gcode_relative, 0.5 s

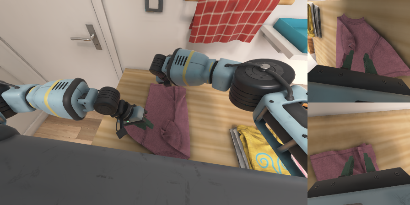R 634 -37 76, 40 -37 -84, -9 -93 36, 30. L 357 64 77, 1 -58 -82, 0 82 -58, 31. Base. Head 8 55. Camera 170 9 534, 57 8 -82, 14 -99 0

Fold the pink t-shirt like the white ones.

T1 G91 G1 X-0.1 Y0.4 Z2.3 A0.7 B0.1 C0.1 S30.1
T2 G91 G1 X1.0 Y0.6 Z2.4 A0.2 B0.1 C0.0 S31.1
